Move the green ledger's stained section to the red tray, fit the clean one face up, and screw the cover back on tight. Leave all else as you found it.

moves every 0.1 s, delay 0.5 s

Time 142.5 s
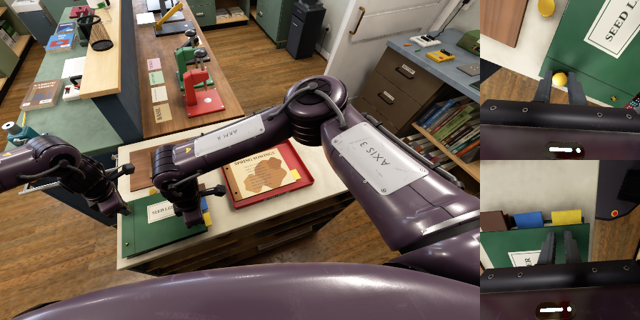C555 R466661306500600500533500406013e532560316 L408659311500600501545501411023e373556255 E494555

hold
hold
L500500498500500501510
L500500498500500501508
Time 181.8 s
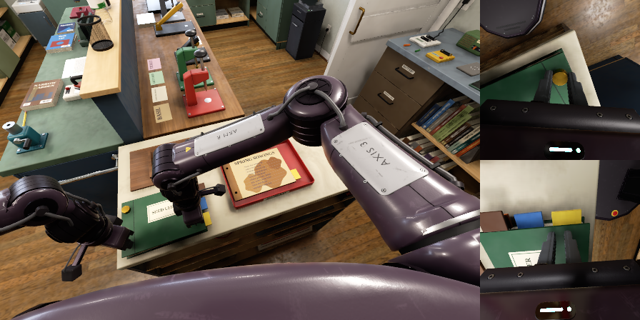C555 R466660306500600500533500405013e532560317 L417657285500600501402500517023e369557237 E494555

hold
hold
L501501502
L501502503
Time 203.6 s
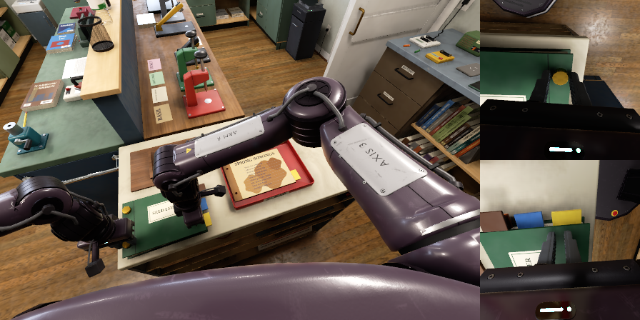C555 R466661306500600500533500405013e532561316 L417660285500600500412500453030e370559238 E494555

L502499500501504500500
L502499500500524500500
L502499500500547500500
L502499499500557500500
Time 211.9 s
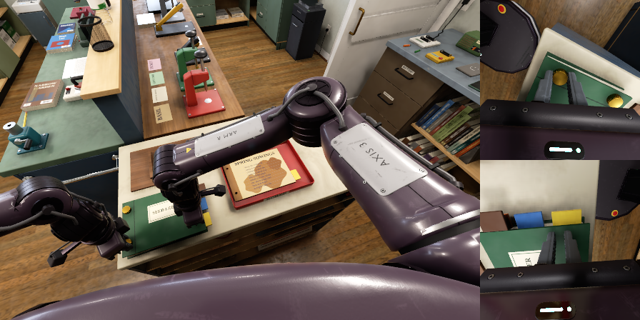C555 R466661306500600500533500405013e532561316 L417660286500600500452500588022e370559238 E494555

L501500500500556500500
L501500500500556500500
L501500500500557500500
L501500500500557500500
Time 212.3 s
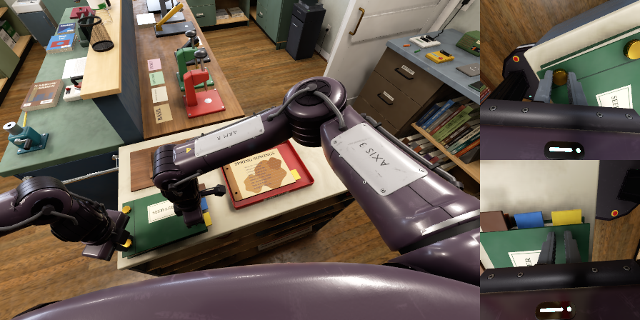C555 R466661306500600500533500405013e532561316 L417660286500600500535500594022e370559238 E494555

L501500500500557500500
L501500500501557500500
L501500500501557500500
L501500500500557500500
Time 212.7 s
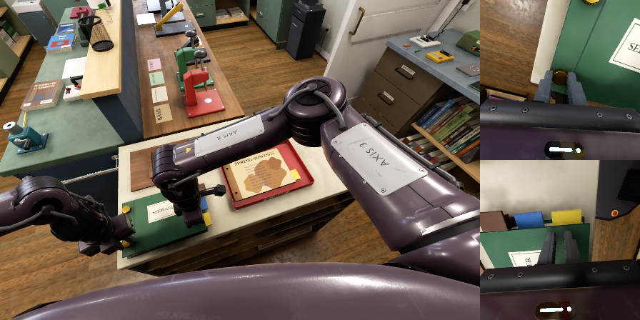C555 R466661306500600500533500405013e532560317 L417660286500600500594500534022e370559239 E494555

L501500500500557500500
L501500500500557500500e499497504
L501500500500558500500
L501499500501554500500
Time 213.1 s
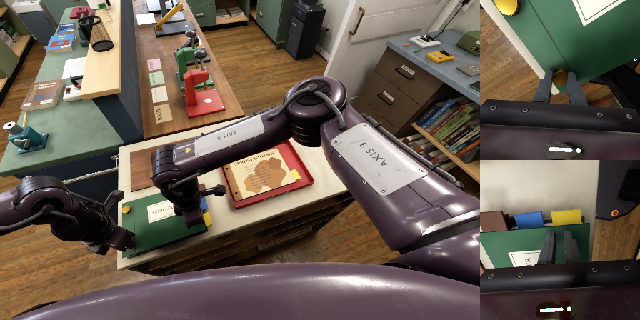C555 R466661306500600500533500405013e532560316 L417660286500600500587500451022e370559239 E494555

L501499500501534500500
hold
hold
L501499500500501501500
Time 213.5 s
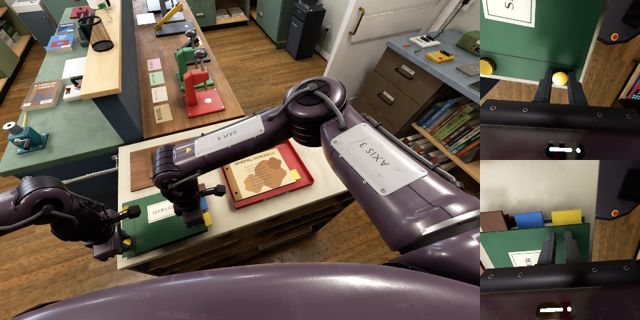C555 R466661306500600500533500405013e532561316 L417660286500600500521500402023e370558239 E494555

hold
L501500500500500500500
hold
L501499500500500500510
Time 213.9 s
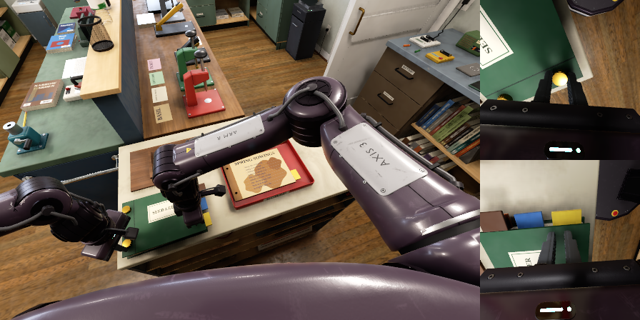C555 R466661306500600500533500405013e532561316 L417660286500600500480500402022e370558239 E494555

L501499500500500500508
hold
hold
L501500499500497500500
L501500499500482500500
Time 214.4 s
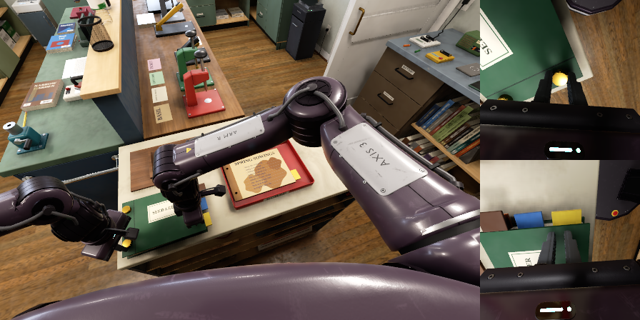C555 R466661306500600500533500405013e532561316 L417660286500600500479500402022e370558239 E494555

L500499499500467500500
L501499499500461500500
L501500498500463500482
L501500499500477500500
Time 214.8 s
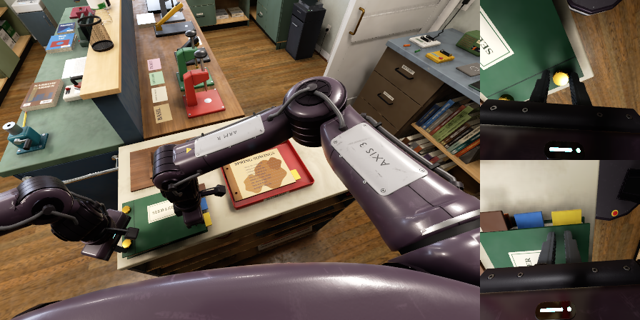C555 R466661306500600500533500405013e532561316 L417660286500600500481500402030e370558239 E494555

hold
L501499499
hold
hold
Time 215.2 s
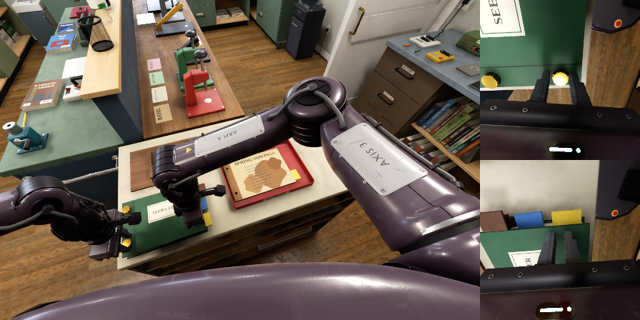C555 R466661306500600500533500405013e532561316 L417660285500600500533500406030e370558239 E494555

L501499499500502500500
L501499499500514500500
L501499499500527500500
L501499499500533500500
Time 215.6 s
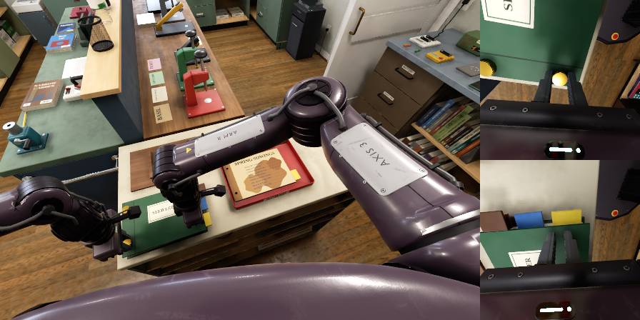C555 R466661306500600500533500405013e532560316 L417660285500600500540500408022e370559239 E494555

L501499500500532500500
L501499500500520500500
hold
hold
L501499500501501501513
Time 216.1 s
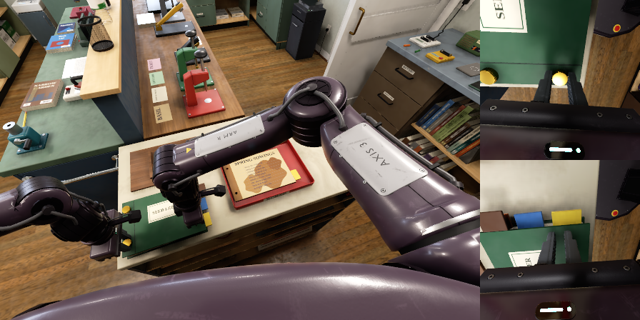C555 R466661306500600500533500405013e532560316 L417660285500600500515500401023e370559239 E494555

hold
L501499500500500500500
hold
hold
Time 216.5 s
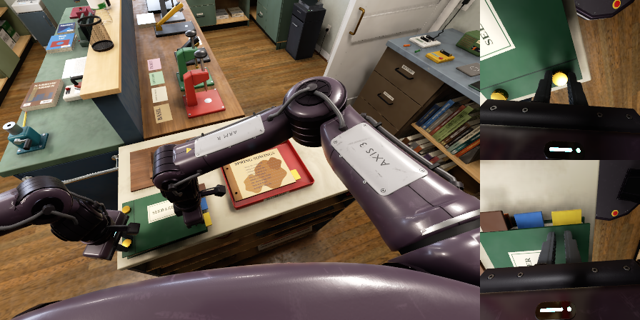C555 R466661306500600500533500405013e532561316 L417660286500600500491500400023e370559239 E494555

hold
hold
hold
hold
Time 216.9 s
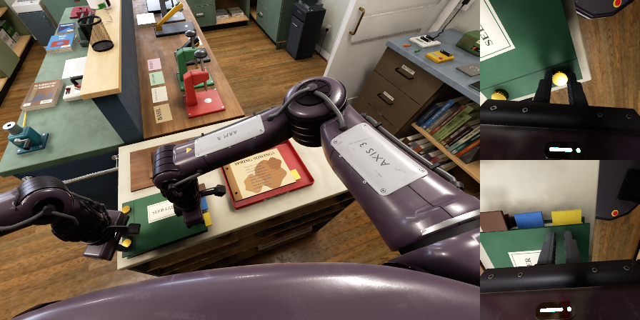C555 R466661306500600500533500405013e532560316 L417660286500600500491500400031e370559239 E494555

hold
L501500498
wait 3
L501499499500480500500
L501499499500460500500
L501499499501453500500
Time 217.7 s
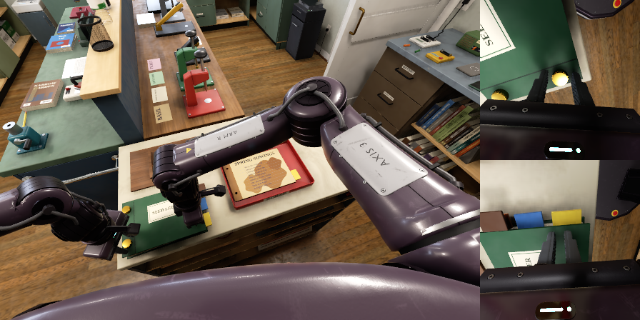C555 R466661306500600500533500405013e532561316 L417660285500600500491500400036e370559239 E494555

L501500499501452500500
L501500499500452500500
L500499500500452500500e500498504
L501499500500453500500
L501499500500456500476
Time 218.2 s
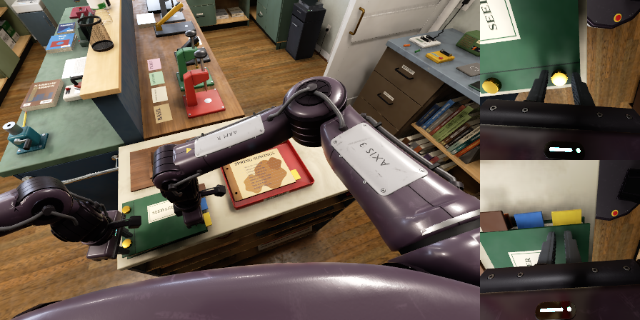C555 R466661306500600500533500405013e532561316 L417660285500600500529500404036e370559238 E494555

L501500498500472500500
hold
hold
hold
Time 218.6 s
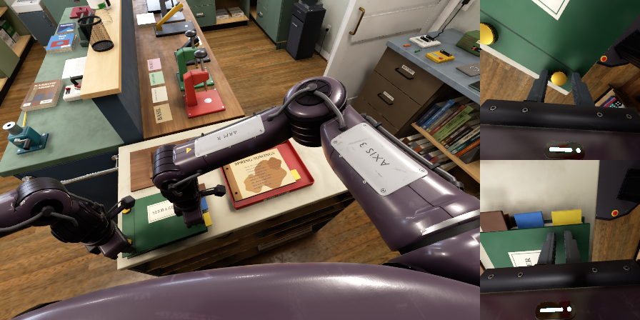C555 R466661306500600500533500405013e532560316 L417660285500600500586500448036e370558239 E494555

hold
L501499499500504500500
L501499499500524500500
L501499499500546500500
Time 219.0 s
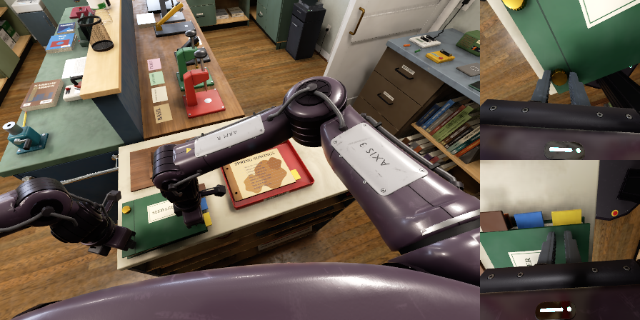C555 R466661306500600500533500405013e532560316 L417661285500600501598500480023e370558238 E494555

L502499499500557500500
L502499499500559500500
L502499499500559500500
L502499499500559500500
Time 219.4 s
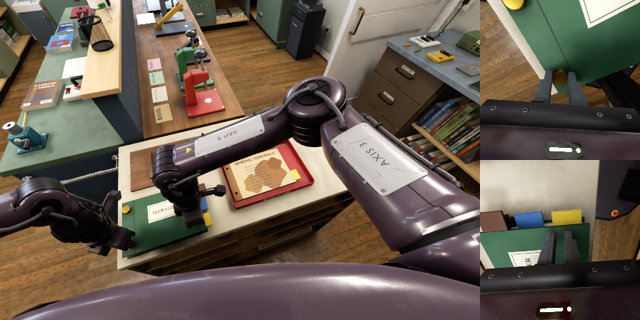C555 R466661306500600500533500405013e532560316 L417660285500600500596500473022e370558238 E494555

L501499499500558501500
L501499499500554501500
L501499499500535500500
hold
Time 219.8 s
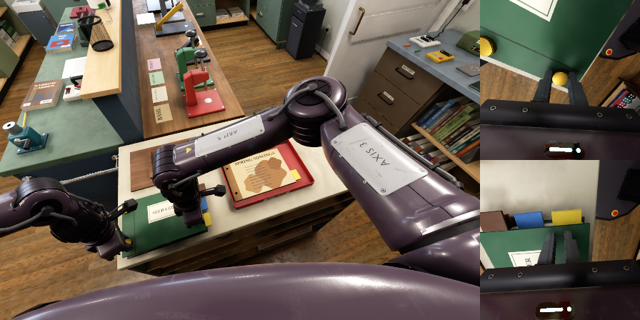C555 R467661306500600500533500405013e532560316 L417660285500600501545500411023e370559238 E494555

hold
hold
L501499499500501501514
hold
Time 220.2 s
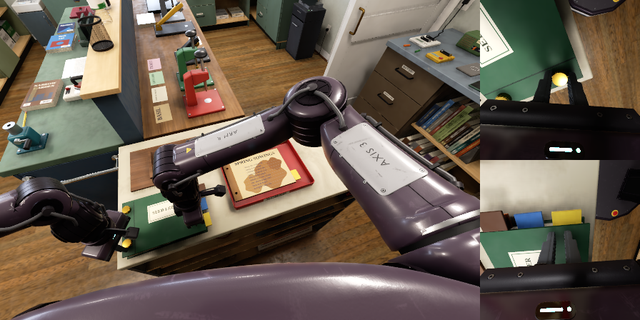C555 R466661306500600500533500405013e532560316 L417660285500600500467500405023e370559238 E494555

hold
hold
hold
hold
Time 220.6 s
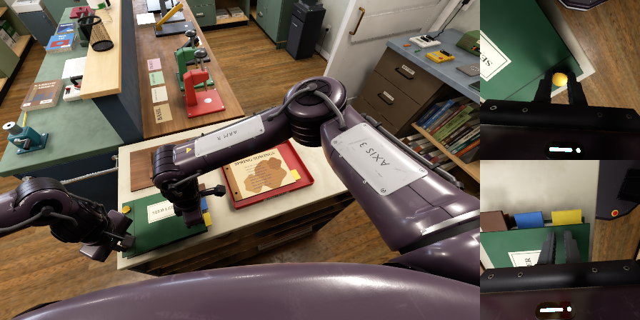C555 R466661306500600500533500405013e532560316 L417660285500600501463500407022e370559238 E494555

hold
hold
R502491499 L500490499
R504480499500500500522 L499480502500500500508
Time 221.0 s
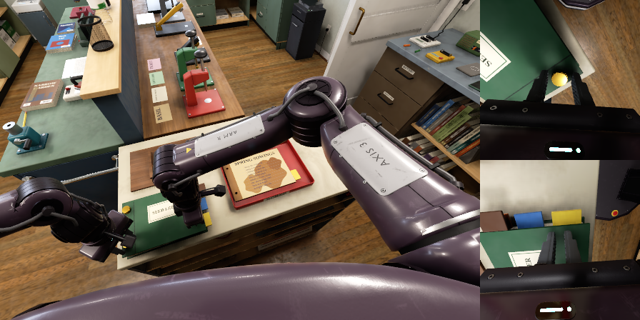C555 R466661306500600500533500405013e532560316 L417660285500600500463500407036e370559238 E494555

R512471502e512479505 L493474513
R521469506500500500540e518469505 L485473526500500500519
R527473509500500500540e524473505 L480477536
R527479508500500500540e526482504 L478483539499500500521e501497520
R518487505500500500540 L483489530e501495519
R509494502500499500533 L490493519
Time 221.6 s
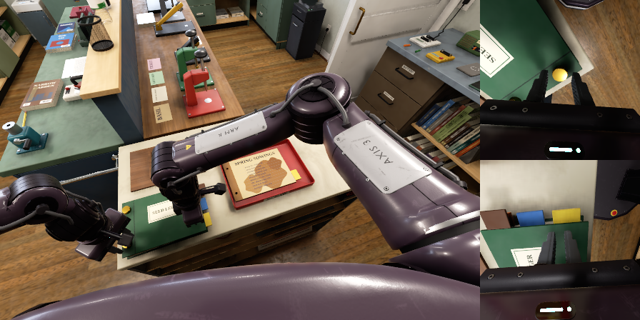C555 R468656306500600500533500405013e536555317 L416655286500600500462500407036e370557237 E494555

R505497499 L493496511
R504496499 L493495510
R504497500e502500500 L494495511501500500500e502493510
R505497501e502499500 L496496512e504484513
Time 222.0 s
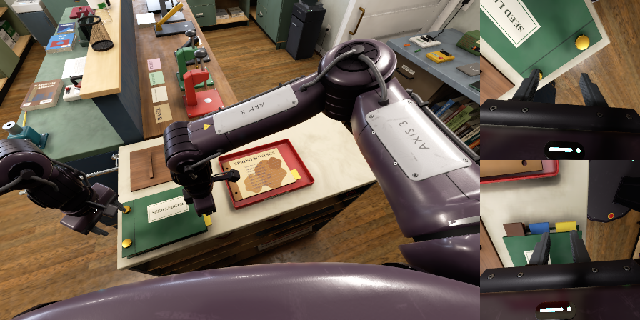C555 R478645310500600500532500405044e545546319 L407646302500600500463500407066e370556243 E494555

R505498500 L494495514500500500504e504476515
L492493515e506471517
R501499499 L491493512e506476514
L495496505501500501500e504487508
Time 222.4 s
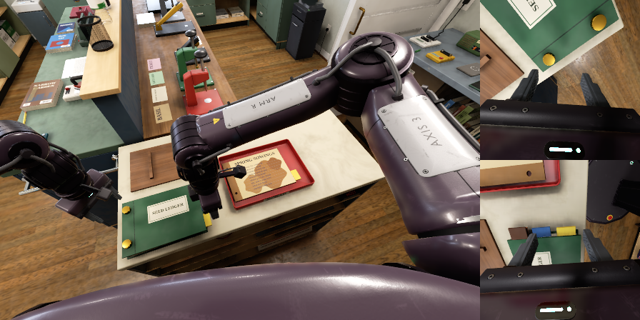C555 R480644310500600500533500406070e548546319 L403644308500600500463500407066e371554246 E494555

Le501497503
hold
hold
hold
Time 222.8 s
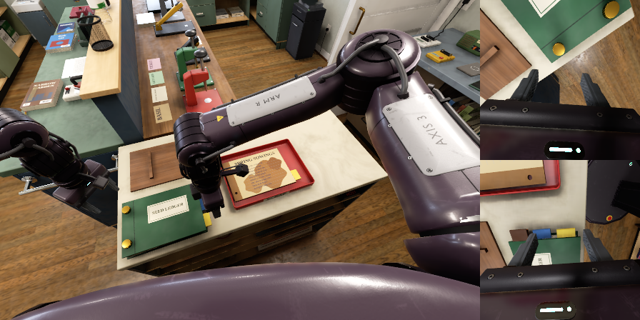C555 R481643310500600500533500406070e548545319 L400642314501600500463500407066e373543252 E494555

hold
hold
hold
hold
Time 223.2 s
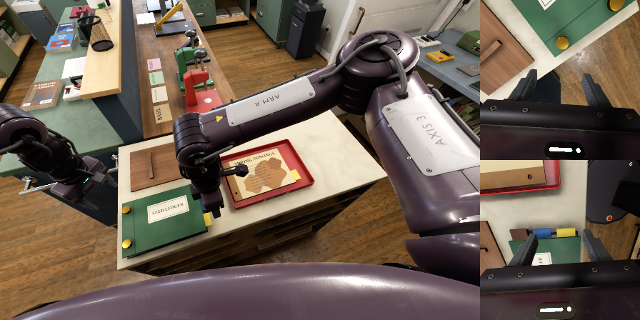C555 R481643310500600500533500406070e548545319 L399642315500600500463500407070e373543252 E494555

hold
hold
hold
hold
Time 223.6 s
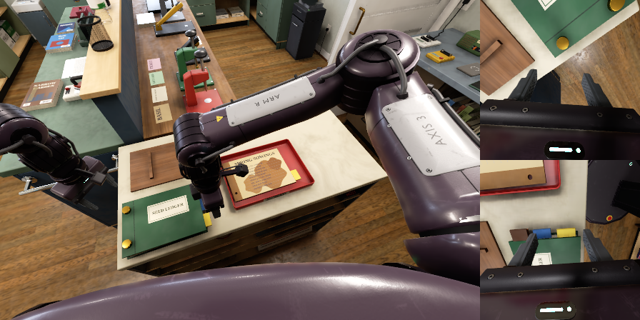C555 R481643310500600500533500406070e548545319 L399642315500600500463500407070e373543252 E494555

hold
hold
hold
hold
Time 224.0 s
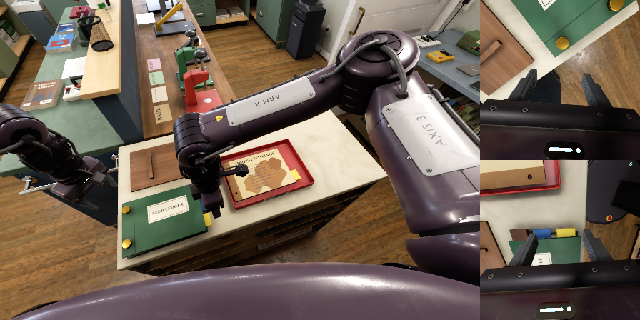C555 R481643310500600500533500406070e548545319 L399642315500600500463500407070e373543252 E494555

done
